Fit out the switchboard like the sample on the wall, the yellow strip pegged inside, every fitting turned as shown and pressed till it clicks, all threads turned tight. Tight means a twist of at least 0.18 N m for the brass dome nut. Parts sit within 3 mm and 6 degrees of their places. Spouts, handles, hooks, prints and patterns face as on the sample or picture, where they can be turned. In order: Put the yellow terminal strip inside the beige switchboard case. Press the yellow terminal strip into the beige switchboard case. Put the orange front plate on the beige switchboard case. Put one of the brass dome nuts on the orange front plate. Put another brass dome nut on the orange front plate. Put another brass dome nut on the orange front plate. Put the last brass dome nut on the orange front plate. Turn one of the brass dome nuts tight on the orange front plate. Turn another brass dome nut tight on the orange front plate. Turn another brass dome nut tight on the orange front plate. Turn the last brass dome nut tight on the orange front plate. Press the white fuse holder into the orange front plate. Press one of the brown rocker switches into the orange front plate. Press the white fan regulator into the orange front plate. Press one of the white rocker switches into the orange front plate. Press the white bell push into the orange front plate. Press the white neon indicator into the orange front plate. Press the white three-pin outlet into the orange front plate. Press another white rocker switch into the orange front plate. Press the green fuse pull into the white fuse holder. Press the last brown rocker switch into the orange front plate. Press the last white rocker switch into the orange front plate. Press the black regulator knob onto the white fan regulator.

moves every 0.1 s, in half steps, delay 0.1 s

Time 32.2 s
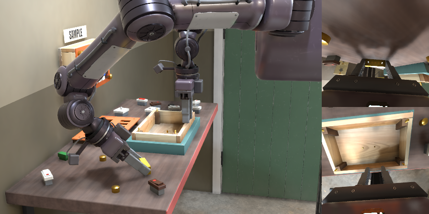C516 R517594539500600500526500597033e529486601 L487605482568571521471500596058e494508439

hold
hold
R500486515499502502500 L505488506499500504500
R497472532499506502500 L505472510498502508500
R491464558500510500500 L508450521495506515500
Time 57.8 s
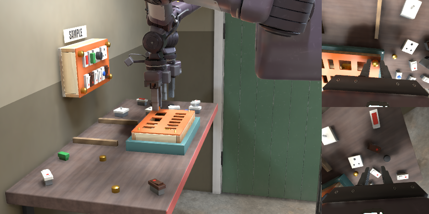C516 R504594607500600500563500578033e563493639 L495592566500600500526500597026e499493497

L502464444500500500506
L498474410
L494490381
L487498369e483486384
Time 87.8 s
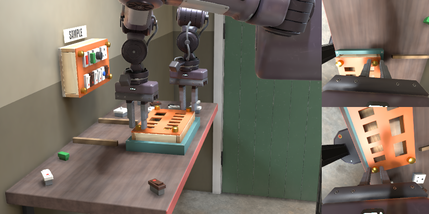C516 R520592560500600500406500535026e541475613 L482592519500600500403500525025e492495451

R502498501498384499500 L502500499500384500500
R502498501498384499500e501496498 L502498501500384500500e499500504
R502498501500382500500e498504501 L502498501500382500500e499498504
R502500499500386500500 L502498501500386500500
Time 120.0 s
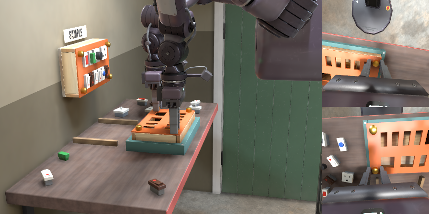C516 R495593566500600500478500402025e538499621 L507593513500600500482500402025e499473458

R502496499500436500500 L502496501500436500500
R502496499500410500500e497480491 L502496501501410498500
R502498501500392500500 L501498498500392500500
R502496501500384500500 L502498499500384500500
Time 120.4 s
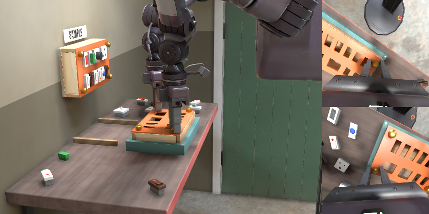C516 R495592566500600500532500405025e538497620 L507592513500600500535500406025e498476455

R502496499500384500500e496474486 L502498499500382500500
R502498499500384500500 L502498501500384500500
R502498499500382500500 L502498501500384500500e494520492
R502500501500384500500 L502500499500384500500
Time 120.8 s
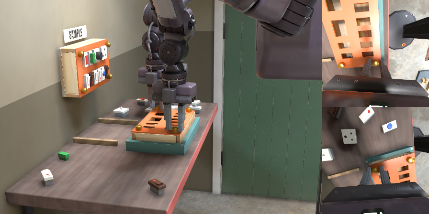C516 R495592566500600500594500466025e538491618 L507592513500600500595500469025e496481452

R502498501500384500500e497472482 L502500499500384500500
R502498499499384502500 L502498499500384500500
R502498499499384502500 L502498499500384500500e495518494
R502500499500384500500 L502500501500384500500
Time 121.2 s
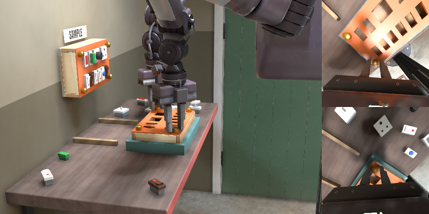C516 R495592566500600500586500551025e538485615 L507592512500600500584499554025e495486449

R502498501500384500500e497490489 L502500501500382500500
R502498501500384500500 L502500501500384500500
R502498501500384500500e499502498 L502500501500384500500e497518497
R502500501500384500500e498508501 L502498501500384500500
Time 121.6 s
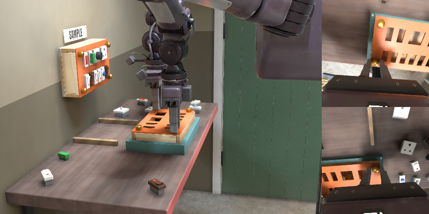C516 R495592566500600500514500599025e538481613 L507592513500600501511499599025e494490447

R502500501500384500500e496506499 L502498499498384499500
R502498499500382500500e498506501 L502500499498384499500
R502500499500382500500 L502500501500382500500
R502500501500384500500e499500498 L502498501500382500500e499498502
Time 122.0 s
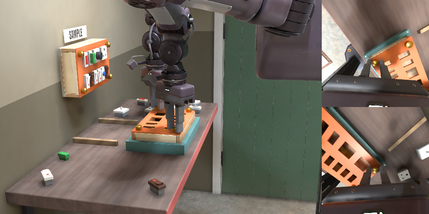C516 R495592566500600500432500573025e537482613 L507592512500600500429500571025e493494446

R502498501500384500500 L502498499500384500500e501492504
R502498501498384499500e499506504 L502498501500384500500
R502498499498384499500 L502500501500384500500e499500502
R502500501500384500500 L502500501500384500500e501490504
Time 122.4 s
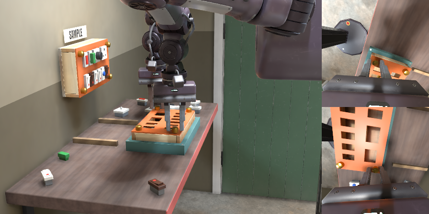C516 R495592566500600500400500493025e537482613 L507592512500600500401500489025e493495446

R502498501500386500500 L502498499500386500500
R502498499500400500500 L502498499500400500500
R502498499499422502489 L502500499500422500489e498510499
R502500501500456500500 L502500501500456500500
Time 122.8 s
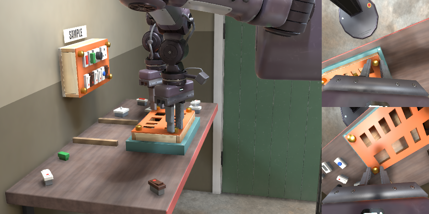C516 R495592566500600500436500423025e538477609 L507592512500600500438500421025e493495446

hold
R502498501500498500500 L502498501500498500500
R502498501500506500500 L502498501500506500500
R502500501500532500500 L502500501500532500500
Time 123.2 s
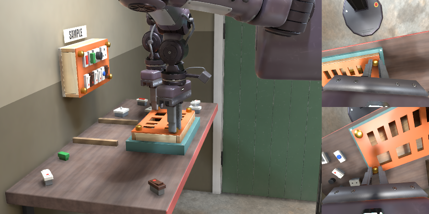C516 R495592566500600500446500416018e537475608 L507592512500600500448500414017e493495446

R502500499500564500496 L502500501500564500496
R502502499500592500500 L502502501500590500500e501490504
R502504501500608500500 L502502501500608500500
R502504501500614500500 L502504501500616500500e502482509
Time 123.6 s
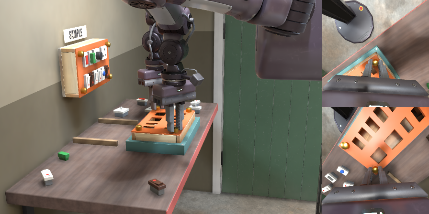C516 R495592566500600500410500457018e537479611 L507592512500600500412500453017e493494447

R502504501500616500500 L502504501500616500500
R502506501500618500500 L502504501500616500500
R504506501500616500500 L502504501500616500500e503482511
R504506499500616500500 L502504501500618500500
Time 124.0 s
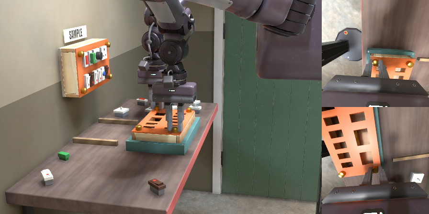C516 R495592566500600500410500543018e537486615 L507592512500600500408500539017e494490448

R504506499500618500500e499526510 L502504501500618500500
R504504499500618500500 L502504501500616500500e504480514
R504504499500616500500 L500504500500616500500
R504504499500616500500 L500504500500616500500
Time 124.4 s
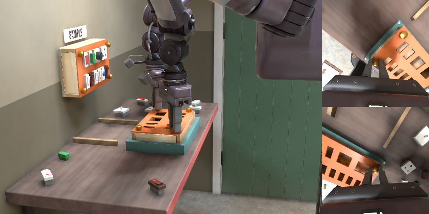C516 R495592566500600500477500597018e538491618 L507592512500600500473500596017e495485450

R504504499500616500500 L499504502502616501500e505484512
R504504499501616498500e496510499 L501504502502616501500
R504504499501616498500e497502497 L501504502502618501500
R504504499500616500500e497504497 L501504502502618501500
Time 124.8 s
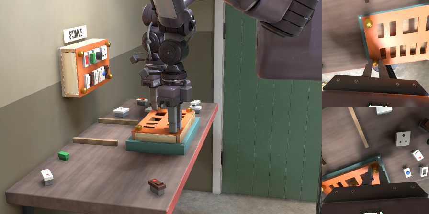C516 R495592567500600500561500579018e538496620 L507592512500600500558500582017e496480452

R504504499500618500500e497502497 L501504502502616501500
R504504499500616500500e497506497 L501504502502616501500
R504504499498616499500e497500497 L501504502500616500500e499500504
R502504499498616499500 L501504502500616500500
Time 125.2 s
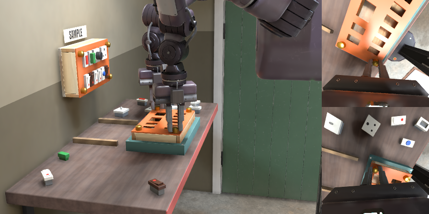C516 R495592567500600500600500502018e538496620 L507592512500600500600500506017e498475455

R502504499500616500500e497502497 L501504502502618501500e498504501
R502504499500616500500e497500495 L501504502502618501500e498506499
R502504499500616500500e497502497 L503504503500616500500
R502504499500616500500e497502497 L503504503500616500500
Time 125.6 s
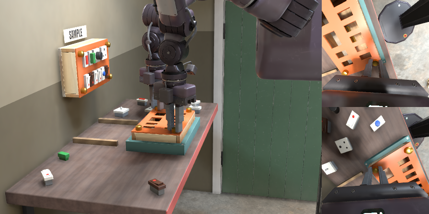C516 R495592567500600500565500424018e538496620 L507592512500600500567500426017e498476455

R502504499500614500500 L503504503500614500500
R502504499500600500500e499520504 L503504503501600498500
R502504499500578500500 L504504501501578498500
R502504499500544500500 L504504501500544500500
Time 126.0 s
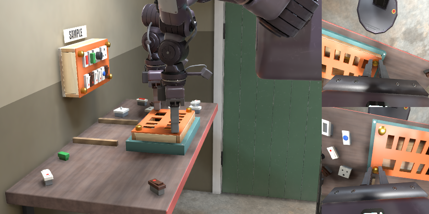C516 R495592566500600500491500400018e538497620 L507592512500600500494500400017e500471459

L504504501500516500500
R502504499500502500500
hold
R502504499500500500510 L504504501500498500510
R502504499500500500508 L504504501500498500508
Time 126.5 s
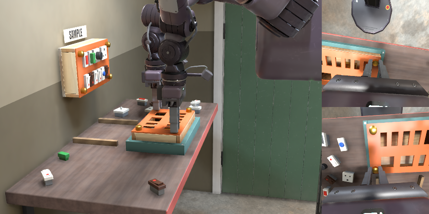C516 R495592566500600500478500403018e538499621 L507592512500600499481499402017e501470460

hold
hold
L500500500
hold
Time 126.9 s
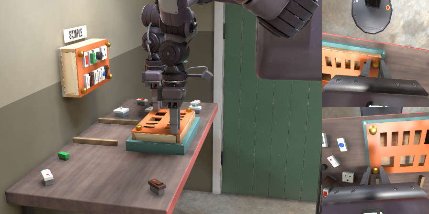C516 R495593566500600500477500403026e538499621 L507593513500600499481499402025e501471460

R502498499500494500500 L502498499502494501500
R502496499500466500500 L502496499502468501500
R502496499500436500500e499482496 L502496499500438500500
R502498501500410500500 L502498499500410500500
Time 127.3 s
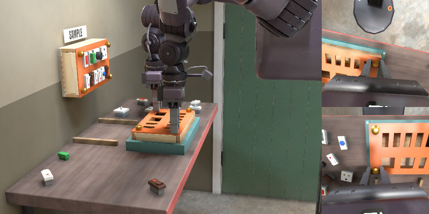C516 R495592566500600500488500401026e538499621 L507592513500600500492500400025e500471459

R502498501500392500500 L502498499500392500500
R502496499500386500500e498476491 L502498501500386500500
R502496499500386500500 L502498501500386500500
R502498499500384500500e498472487 L502498499500384500500e491520487
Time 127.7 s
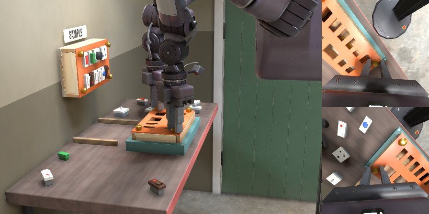C516 R495592566500600500561500421026e538494619 L507592513500600500563500423025e498476455

R502498499500384500500 L502498499500384500500
R502498501500386500500 L502498499500386500500
R502498501500386500500e498474485 L502500501500386500500e493520489
R502498501500384500500 L502500501500384500500
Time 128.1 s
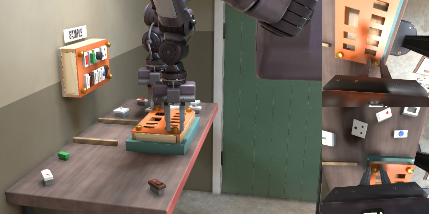C516 R495592566500600500600500496026e537488617 L507592512500600500600500500025e496481452

R502498499500384500500e498472480 L502498501500384500500
R502500499500384500500 L502500499500384500500
R502500501500386500500e498494493 L502500499499386502500e495520494
R502500501500402500500e498508501 L502500499499402502500
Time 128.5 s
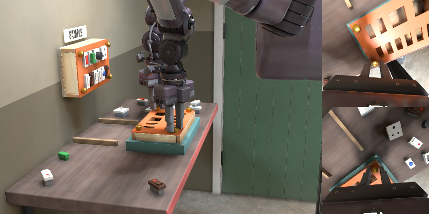C516 R495592566500600500566500575026e537481613 L507592513501600500563500577025e495486449

R502498501500424500489e498512506 L502498501500422500489
R502498501500456500500 L502498501500456500500
L502500501500486500500
hold
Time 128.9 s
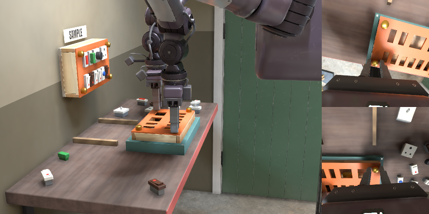C516 R495592566500600500514500599019e537483613 L507592513500600500511500599025e494488449

R502498499500506500500 L502500501500506500500
R502500499500532500496 L502500501500532500500
R502500499500562500500 L502502501500564500496
R502502499500590500500 L502502501500590500500e502486509
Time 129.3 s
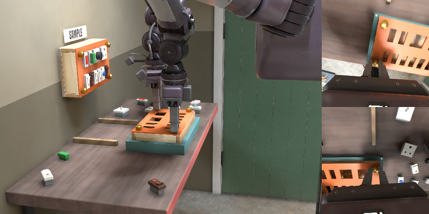C516 R495592566500600500524500597018e537484614 L507592512500600500520500598017e494488449

R502502499499608502500 L502504501500608500500
R502504501500616500500e498530512 L502504501500616500500e503482511
R502504501500616500500 L502506501500616500500
R502504501500616500500 L502506501500616500500e504480514
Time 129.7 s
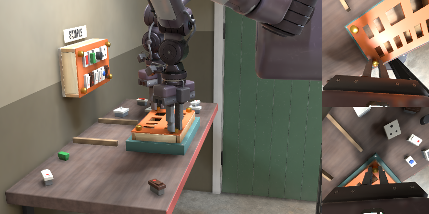C516 R495592566500600500584500554018e537489617 L507592512500600500583500556017e495484451

R502504501500616500500 L502506501500616500500
R504504501500616500500e500526508 L502506501500616500500
R504504501500618500500 L502506501500616500500
R504504501500616500500e499506502 L502506501500616500500e507480519
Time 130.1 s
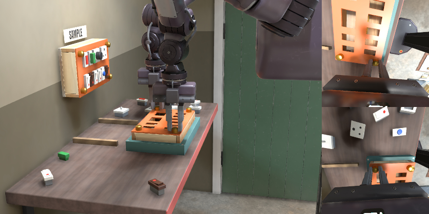C516 R495592566500600500595500469018e537495619 L507592512500600500596500471017e497479453

R504504499500616500500e498504499 L502506501500616500500
R504504499500616500500e499498498 L502506501500616500500
R504504499500614500500e499498498 L502506501500614500500
R504504499500600500500 L502504501500598500500
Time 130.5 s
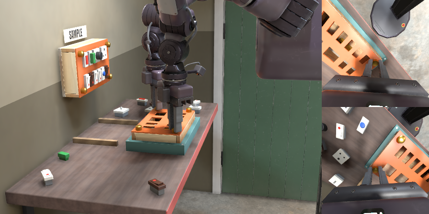C516 R495592566500600500536500407018e538495620 L507592512500600500539500408017e499474457

R504504499500578500500 L501504502500578500500
R504504499498546499500 L501504502500546500500
R504504499498516499505
hold
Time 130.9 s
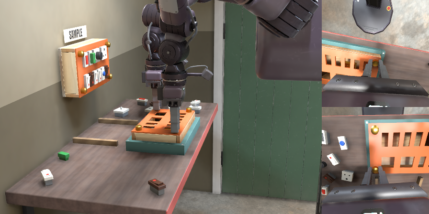C516 R495592566500600500479500402018e538498621 L507592512500600499483499402017e501471459

hold
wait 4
R502504499501500498510 L499504502502500501510
R502504499501500498508 L499504502502500501508
R502504499500500500500
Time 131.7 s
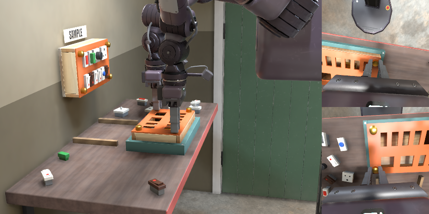C516 R495592566500600500478500402017e538498621 L507592512500600499481499402017e501471459

hold
hold
L504498499
R504496499500482500500 L504496499500484500500
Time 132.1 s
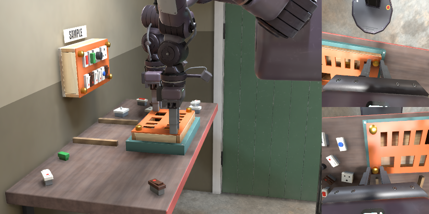C516 R495593566500600500478500402025e538498621 L507593513500600500481500402025e500471459

R502496501500452500500e496488493 L502496499500452500500
R502498501500424500500 L502498499500422500500
R501496498500400500500e497476489 L501498498500400500500
R502496499500388500500 L500498500500388500500e492520485
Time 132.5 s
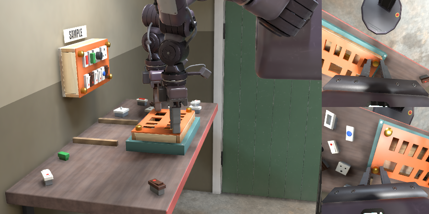C516 R495592567500600500521500402025e538496620 L507592513500600500524500403025e499473458

R502496499500384500500 L502496501500384500500
R502498499500384500500e497478489 L502496499500384500500
R502498501500386500500 L504498499500386500500
R502498501500384500500e498472485 L502500501500386500500e493522489
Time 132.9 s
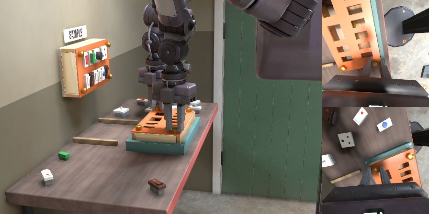C516 R495592566500600500589500454025e537490618 L507592512501600500590500457025e498477454

R502498499500384500500 L502500501500384500500
R502498499500386500500e499470483 L502498499499384502500
R502500499500384500500 L502500499500384500500
R502500501500384500500e498492493 L502500499500384500500e494520492
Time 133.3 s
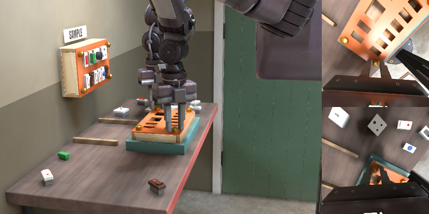C516 R495592566500600500592500539025e537484614 L507592513500600500590500543025e496482451

R502498501498384499500 L502500501500384500500
R502498501498394499500e499504502 L502500501500394500500
R502498501499410502500 L502498501500410500500
R502500501499440502489 L502498499500438500489
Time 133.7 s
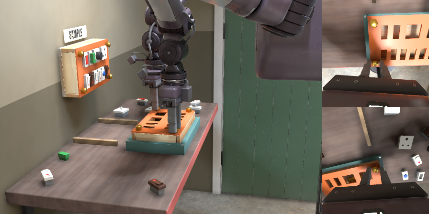C516 R495592566501600500532500595025e537482613 L507592512500600500529500596025e495487449

R502498499500474500500 L502498499500474500500
R502500499
L502500501
hold
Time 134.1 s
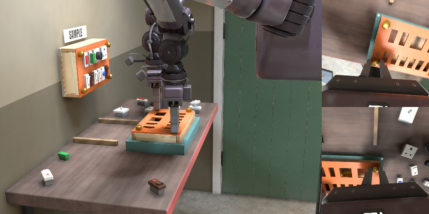C516 R495592566500600500514500599018e537481613 L507592512500600500510500599024e494489448

hold
R502500501500518500496 L502500501500516500500
R502500501500548500500 L502502501499548502496e501488511
R502502501500578500500 L502502501499578502500
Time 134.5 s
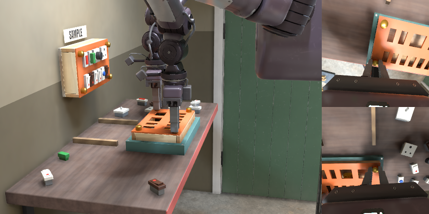C516 R495592566500600500524500597018e537482613 L507592512500600500520500598017e494488448

R502504501500600500500 L504502501500600500500
R502504499500614500500 L502504501500614500500e503484509
R502504499500618500500 L502504501500618500500
R502504501500618500500e497528510 L502504501500618500500e504480514
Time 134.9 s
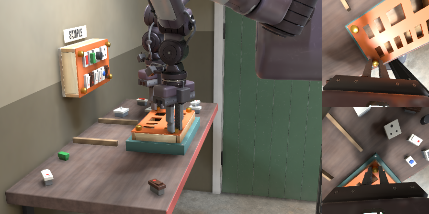C516 R495592566500600500584500554018e537487616 L507592512500600500582500557018e495484450

R502504501500616500500 L502504501500618500500
R504504501500616500500 L502502499500618500500
R504504501501618498500e498526506 L502502499500618500500e508478515
R504502501501618498500 L501502498500618500500
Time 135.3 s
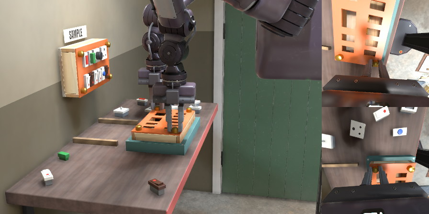C516 R495592566500600500595500469018e538493619 L507592513500600500596500472018e496480453

R502502499502618501500e496510499 L501500498500618500500
R500502500500618500500e497502497 L500500500499618502500e500494506
R500502500500618500504 L500500500499618502500
R502500501500608500500 L499500502500608500500
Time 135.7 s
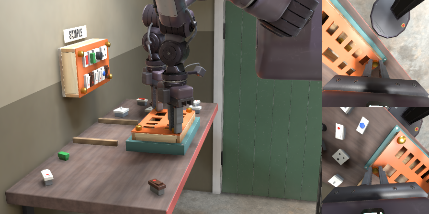C516 R495592566500600500536500407018e538496620 L508593512500600500539500408018e498476455

R502500501500590500500e499520504 L499500502500592500500
R502500501500564500500 L501500502502564501500
R502500501500530500500 L501498502502530501500
hold
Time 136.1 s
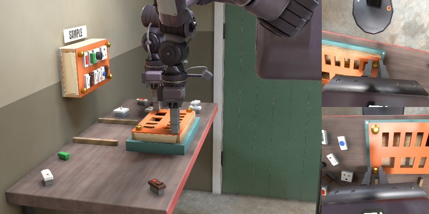C516 R495592566500600500480500402018e538499621 L507593512500600500482500402018e499474457

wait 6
R502502501
hold
hold
R502502501500502500513 L501498502500498500513
hold
hold
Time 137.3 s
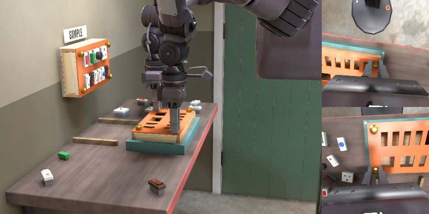C516 R495592566500600500478500402018e538500621 L507593512500600500481500402017e499473457

hold
hold
hold
hold
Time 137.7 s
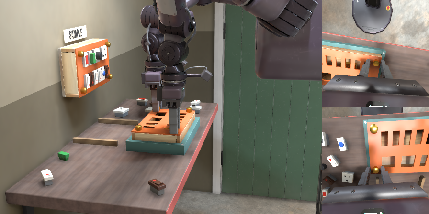C516 R495593567500600500478500402031e538500621 L507593513500600500481500402030e499473457

hold
R502498501
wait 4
R502498499
hold
R502498499
hold
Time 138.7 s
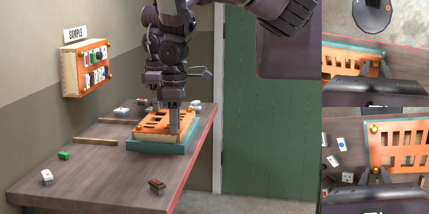C516 R495593567500600500478500402031e538500621 L507593512500600500482500402030e499473457

R502498499
R502496499 L502498501
R502488499e501486498 L502486501
R504478501500498500500e503472497 L501474496500496500500
R512468510500488500500e513464506 L499466489500482500500
R523464520500476500524e524466518 L500466479500464500524
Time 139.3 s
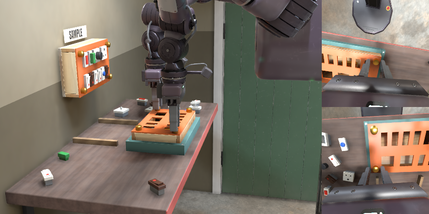C516 R495590567500600500478500402031e538497621 L507590512500600500483500402030e500472456

R539474537500456500500e538476532 L496478465500438500500
R555490552500438500500e553486545 L492492456500414500500e501528434
R566498566500424500500e567492556 L491498447500400500500e496560415
R572502574500416500500e581496558 L490500443500392500500e503562415
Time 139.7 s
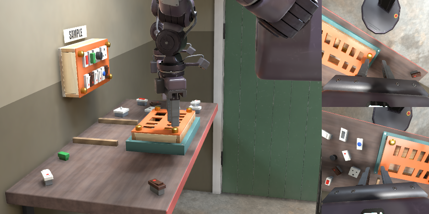C516 R503585575500600500511500401031e547491628 L506585505501600500528500404043e502473444

R576514575500412500500e586506555 L491500441499388502500
R576526573500412500500e588518549 L491500441498390501500
R570538567500422500500e578524538 L491498441498390499500
R555542554502436499500 L491500441500388500500
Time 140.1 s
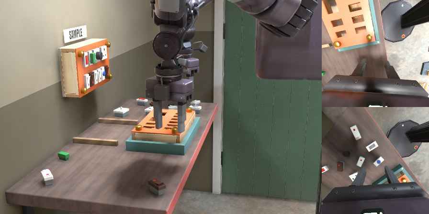C516 R519588591500600499569500428055e567492641 L503585493500600500590500457054e505483427

R537534536502456499500 L488500442500388500500
R521522519500474500500 L489500440500390500500
R510508507500486500500 L489500440499390502500e542526450
R506500502 L491500441500390500500e545526455
